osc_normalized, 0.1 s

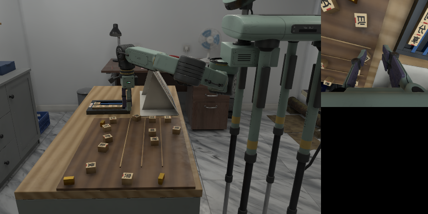R 667 25 76, 1 0 -100, 27 -96 0, 42. Base. Camera 519 1206 508, 0 -94 -35, -100 0 0

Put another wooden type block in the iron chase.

[-0.020, 0.016, -0.002, 0.003, -0.013, 0.096, 0.30, 0.000, 0.000, 0.000]
